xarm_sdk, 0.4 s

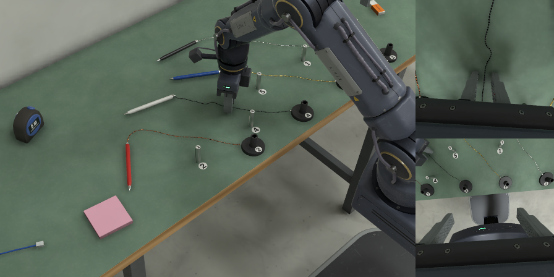R 377 29 274, 0 0 -100, 0 -100 0, 110. L 519 233 12, 0 0 -100, 59 -81 0, 22. Camera -206 965 1028, 49 -45 -74, -66 -75 2
right.set_servo_cartesian([376.7, 29.5, 274.5, 180.0, 0.3, -0.1])
right.set_gripper_position(850)
left.set_servo_cartesian([518.8, 233.1, 12.1, -179.9, -0.2, 36.3])
left.set_gripper_position(171)

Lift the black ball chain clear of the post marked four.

right.set_servo_cartesian([376.9, 29.4, 274.3, 180.0, 0.2, -0.1])
left.set_servo_cartesian([518.9, 232.5, 11.2, -179.8, -0.2, 36.3])
left.set_gripper_position(2)
